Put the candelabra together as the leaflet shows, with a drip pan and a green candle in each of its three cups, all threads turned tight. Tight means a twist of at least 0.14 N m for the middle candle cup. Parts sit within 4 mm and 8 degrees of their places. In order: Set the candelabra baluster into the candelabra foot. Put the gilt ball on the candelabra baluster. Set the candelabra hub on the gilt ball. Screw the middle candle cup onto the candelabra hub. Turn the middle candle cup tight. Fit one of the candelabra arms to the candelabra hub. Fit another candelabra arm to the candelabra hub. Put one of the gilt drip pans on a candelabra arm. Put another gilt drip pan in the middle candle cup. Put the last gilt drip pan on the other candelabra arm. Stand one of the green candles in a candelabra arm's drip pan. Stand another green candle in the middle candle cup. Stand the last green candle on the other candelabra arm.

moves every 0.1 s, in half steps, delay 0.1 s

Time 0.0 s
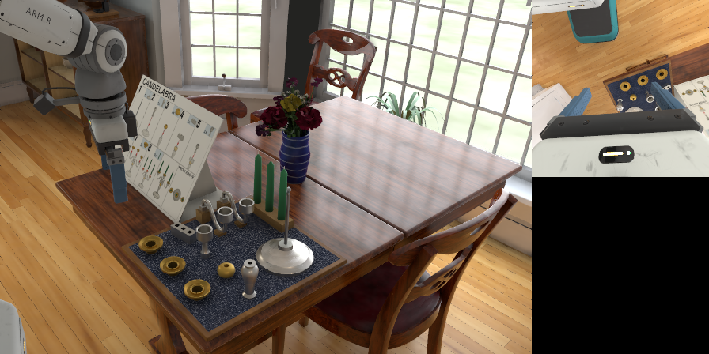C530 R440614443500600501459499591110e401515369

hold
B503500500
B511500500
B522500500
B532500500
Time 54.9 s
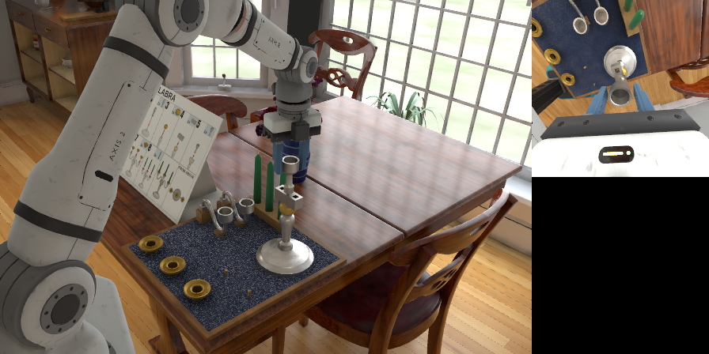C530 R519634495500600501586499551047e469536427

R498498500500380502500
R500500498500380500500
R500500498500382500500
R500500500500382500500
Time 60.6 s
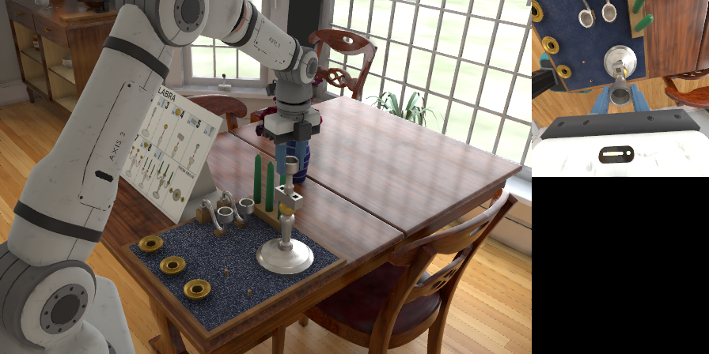C530 R519634495500600501589499546037e469536427

R500500500500620500500
R500500500500612500500
R500500500500574500500
hold
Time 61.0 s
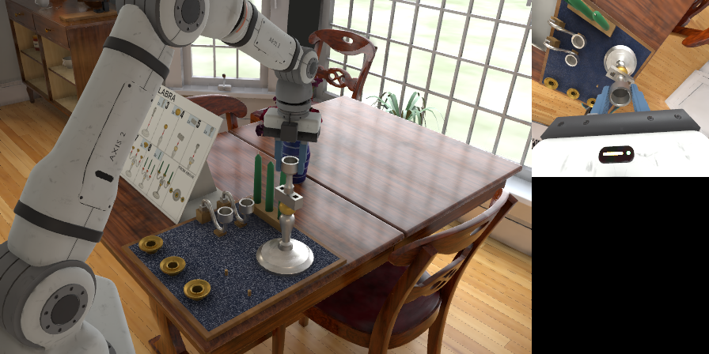C530 R519634495500600501595500469037e469536427

hold
hold
R500500500500500500510
hold
hold
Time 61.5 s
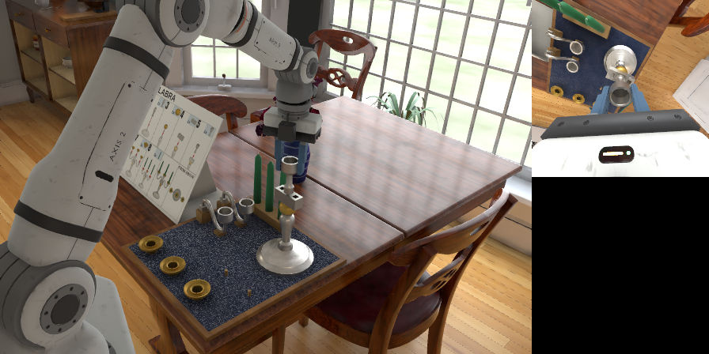C530 R519634495500600501593500464037e469536427

hold
R498500500500476500500
R500500500500432500500
R500500500500396500500
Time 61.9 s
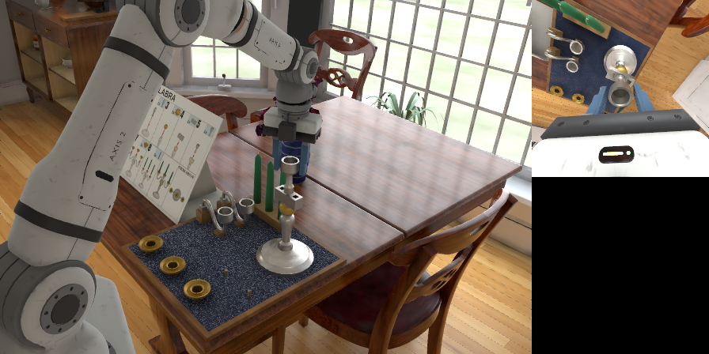C530 R519634495500600501595500469047e469536427

R500500500500382500500
R500500500500380500500
R500498500500380500500
R500498500500382500500
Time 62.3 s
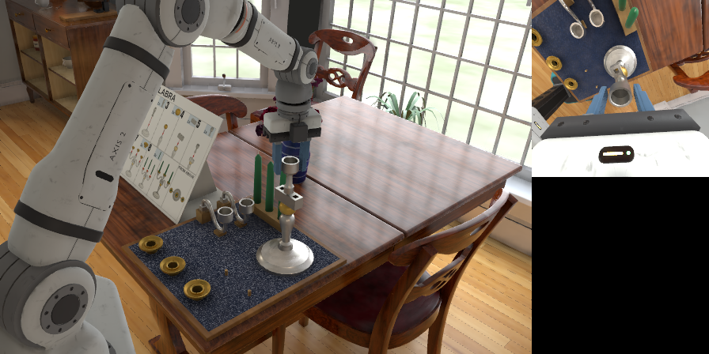C530 R519634495500600501590499543047e469536427

R500500500500382502500
R498500500500382502500
R500500500500380500500
R500498498500380500500
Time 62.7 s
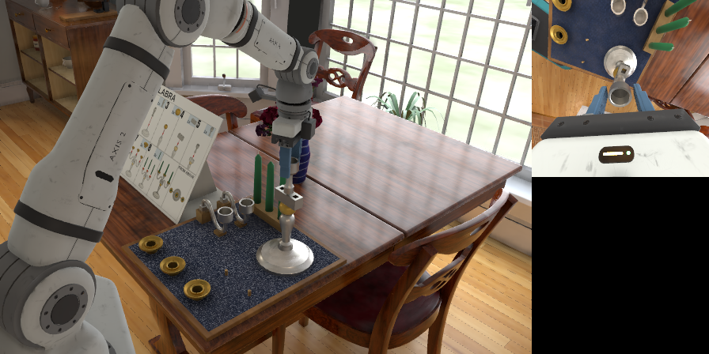C530 R519634495500600501531499595047e469536427

R500500498500382500500
R500500500500382500500
R500500500500382500500
R500498500500380500500
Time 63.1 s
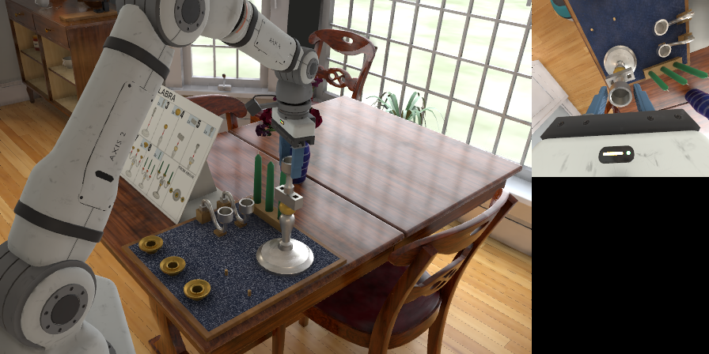C530 R519634495500600501442499582047e469536427

R500500500500380500500
R500500500500380500500
R500500500500382500500
R500500500500382500500
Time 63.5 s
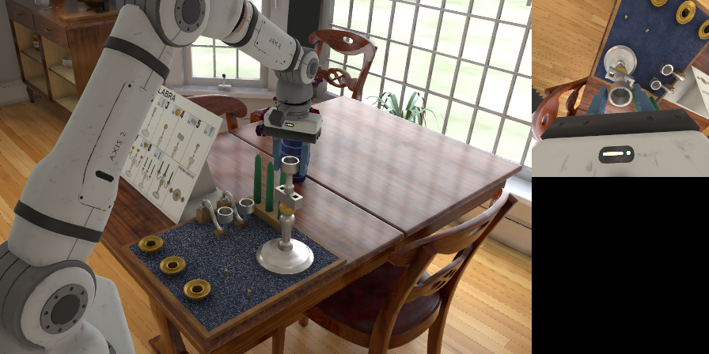C530 R519634495500600501403500523047e469536427

R500500500500382500500
R500500500500380500500
R498498500500380500500
R498498498500382500500
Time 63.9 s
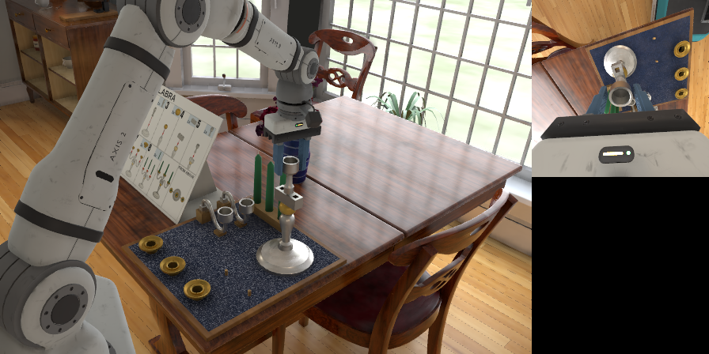C530 R519634495500600501417500445047e469536427

R500498500500382500500
R500500500502382500500
R500500500502380500500
R500500498500380500500
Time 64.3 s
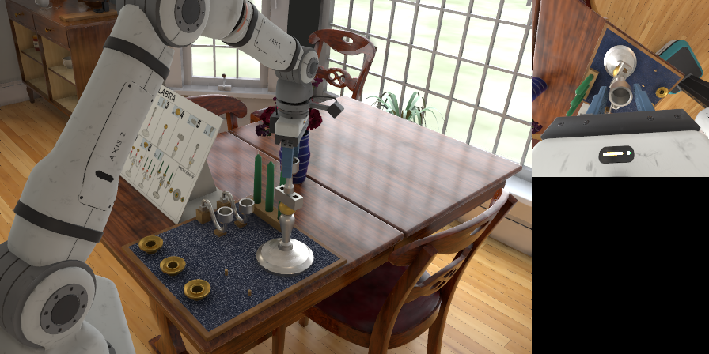C530 R519634495500600501484501401047e469536427

R500500500500382500500
R500500500500406500500
R500500500500450500500
R500498498500484500500
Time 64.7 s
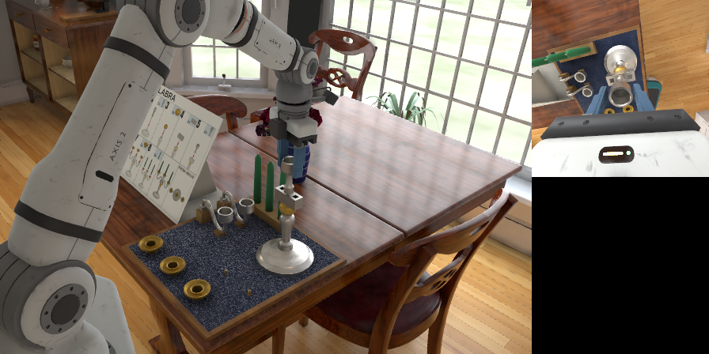C530 R519634495500600501557501418047e469536427

R500500500
R500500500500500500460
R500500500500502500460
R500500500500500500460
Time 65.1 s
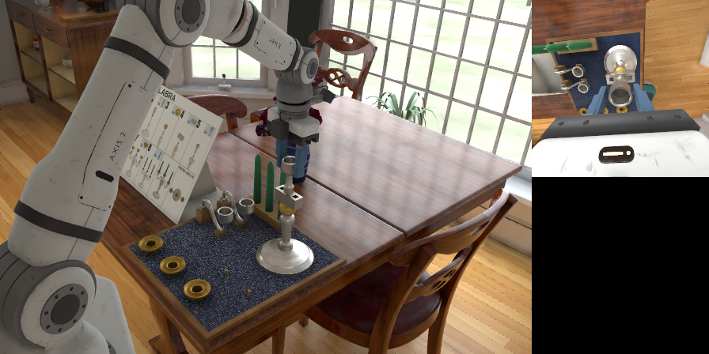C530 R519634495500600501563501422047e469536427

R500500500500500500460
R500500500500500500490
R500500500500500500490
R500500500500524500490
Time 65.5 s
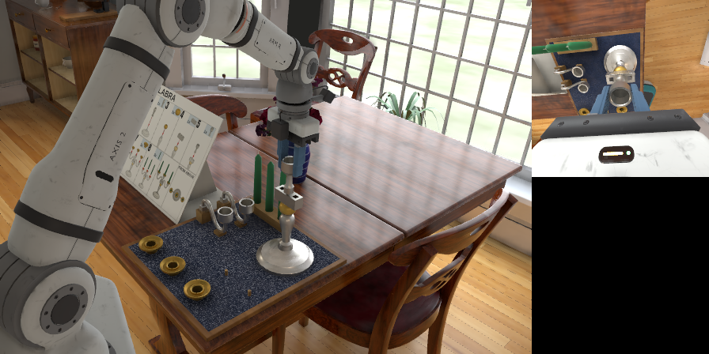C530 R519634495500600501563501422037e469536427

R500500500500568500500
R500500500500604500500
R500500500500618500500
R500500500500620500500
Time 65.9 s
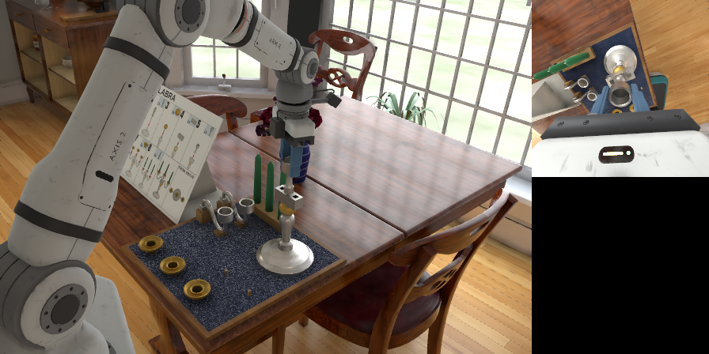C530 R519634495500600501528501404037e469536427

R500500500500620500500
R500500500500618500500
R500500500500618500500
R500500500500620500500
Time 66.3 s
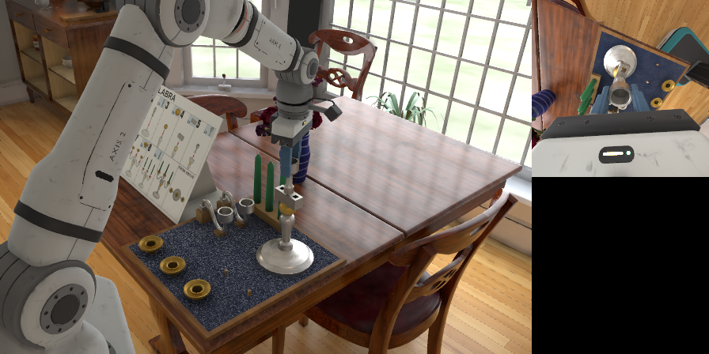C530 R519634495500600501449501414037e469536427

R500500500500620500500
R500500500500620500500
R500500500500618500500
R500500500500618500500
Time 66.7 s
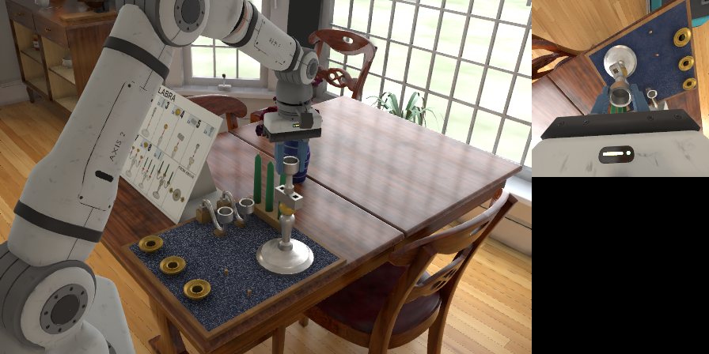C530 R519634495500600501402500479037e469536427

R500500500500618500500
R500500500500620500500
R500500500500620500500
R500500500500620500500
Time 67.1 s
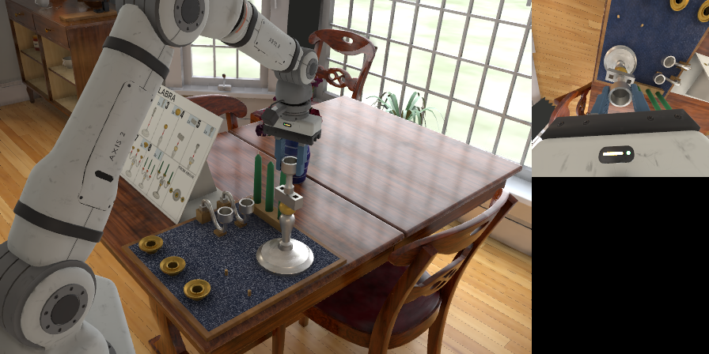C530 R519634495500600501418500557037e469536427

R500500500500618500500
R500500500500618500500
R500500500500620502500
R500500500500620502500
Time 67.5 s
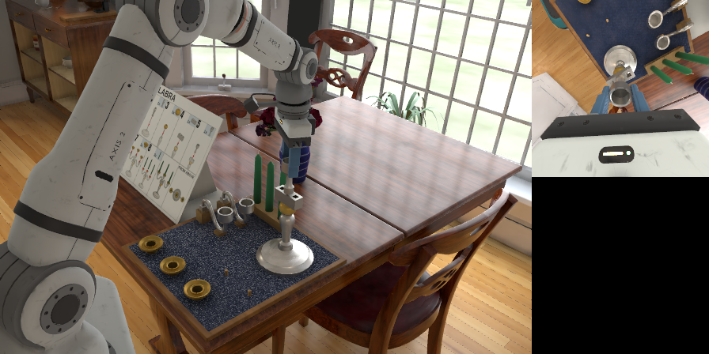C530 R519634495500600501496499600037e469536427

R500500500500620500500
R500500500500618500500
R500500500500618500500
R500500500500620500500
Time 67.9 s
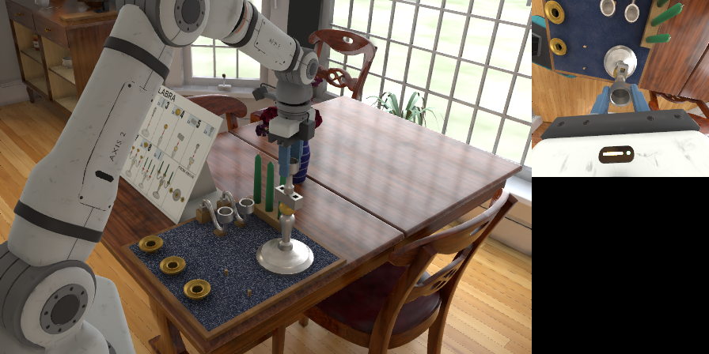C530 R519634495500600501571499571037e469536427

R500500500500620500500
R500500500500620500500
R500500500500618500500
R500500500500594500500
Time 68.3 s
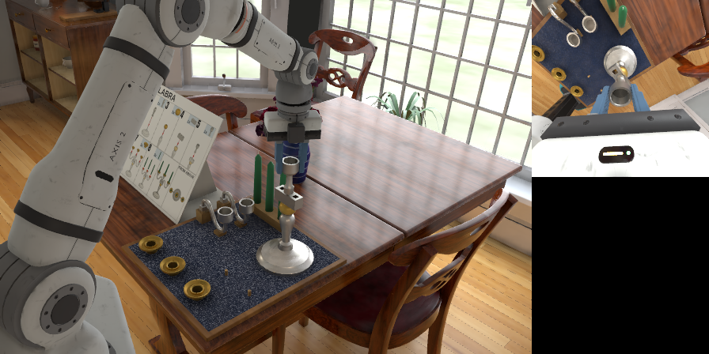C530 R519635495500600501600500506037e469536427

R500500500500550500500
R500500500500516500500
hold
hold
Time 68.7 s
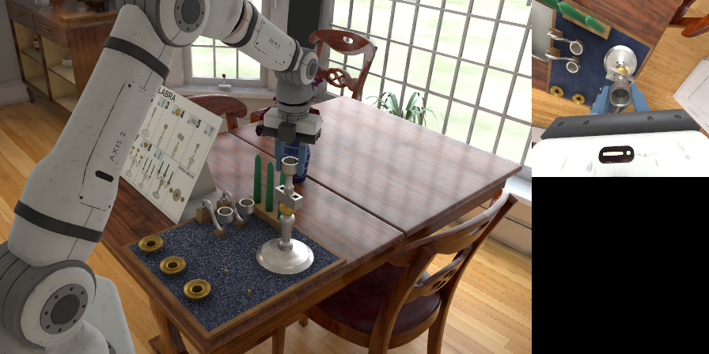C530 R519635495500600501593500464037e469536427

R500500500500500500510
hold
hold
hold
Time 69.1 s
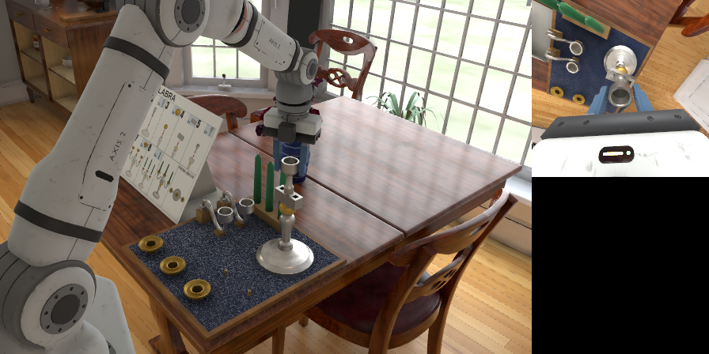C530 R519635495500600501593500464047e469536427

R498498500500492500500
R500498500500454500500
R500500500500412500500
R500500500500386500500
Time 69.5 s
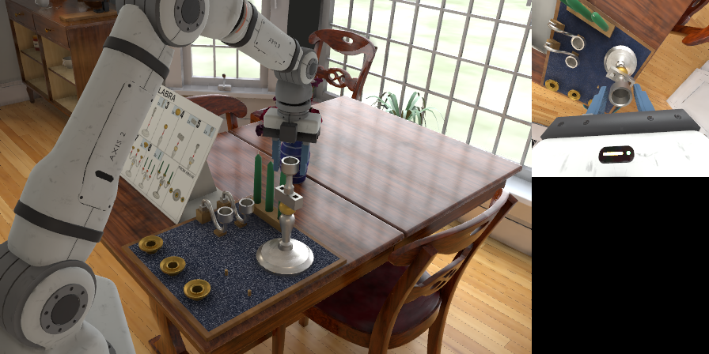C530 R519634495500600501600500492047e469536427

R500500500500382500500
R500498500500382500500
R500500500500382500500
R500500500500380500500
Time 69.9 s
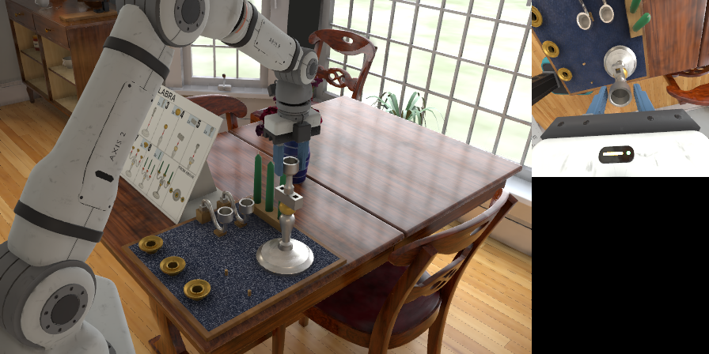C530 R519634495500600501580499560047e469536427

R498500498500380500500
R500500498500380500500
R500500500500382500500
R500500500500382500500
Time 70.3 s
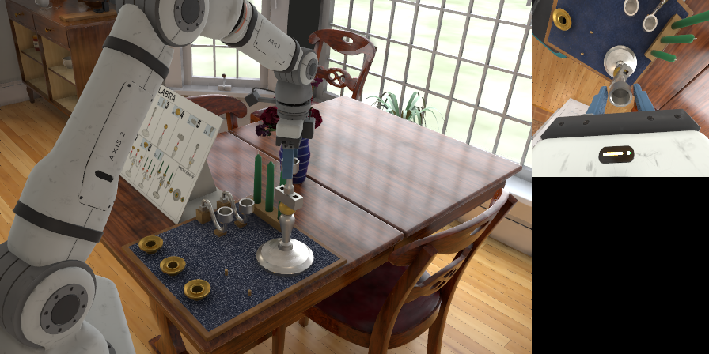C530 R519635495500600501510499599047e469536427

R500498500500382500500
R500498500500380500500
R500500500500380500500
R500500500500380500500
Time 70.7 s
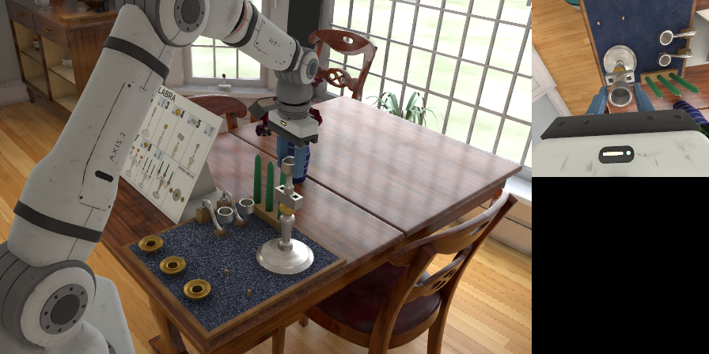C530 R519634495500600501427499568047e469536427

R500500500500382500500
R500498500500382500500
R500500500500382500500
R500500500500380498500
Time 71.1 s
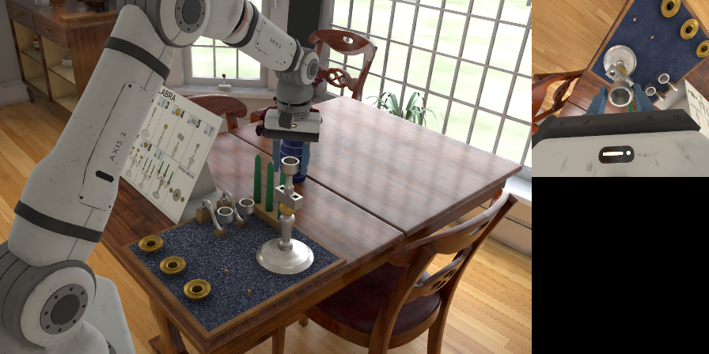C530 R519634495500600501400499503047e469536427

R500500498500380498500
R498500498500380500500
R498500500500382500500
R500500500500382500500
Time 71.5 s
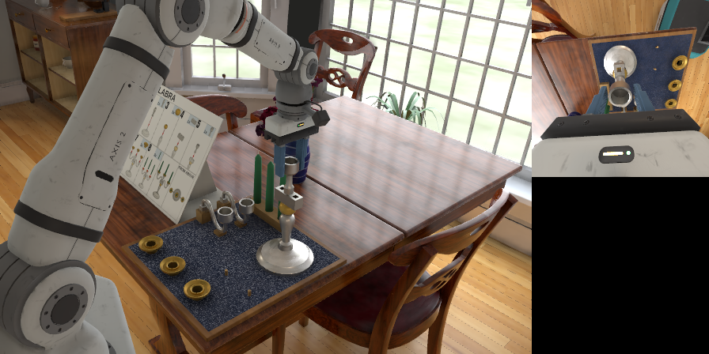C530 R518635495500600501430500429047e469536427

R500498500500382500500
R500498500500380500500
R500500500500380500500
R500500500500382500500
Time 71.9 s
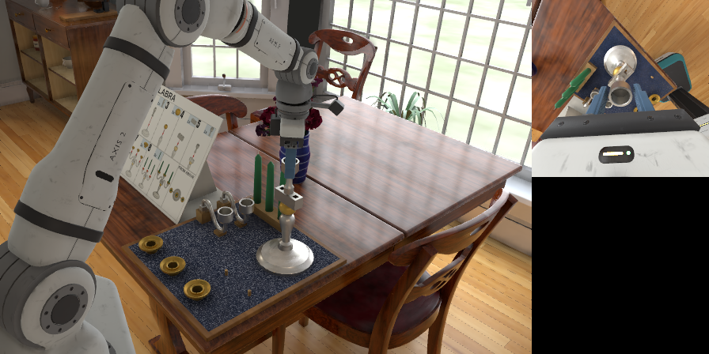C530 R519634495500600501505501400047e469536427

R500500500500390500500
R500500500500426500500
hold
hold
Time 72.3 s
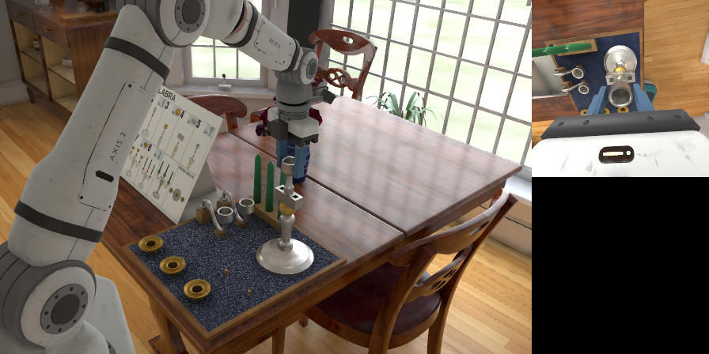C530 R519635495500600500563500422047e469536427

R500498500500500500495
hold
hold
R500500500500500500495
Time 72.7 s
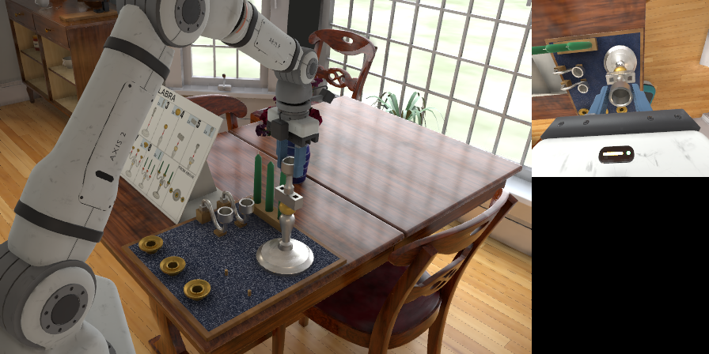C530 R519634495500600500563500422042e469536427

hold
R498500500502500500495
hold
hold
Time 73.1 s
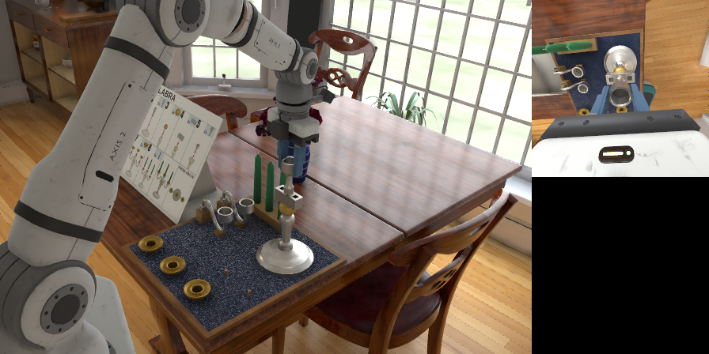C530 R519634495500600501563501422037e469536427

R498500500500508500500
R498500500500544500500
R498500500500584500500
R498500500500608500500
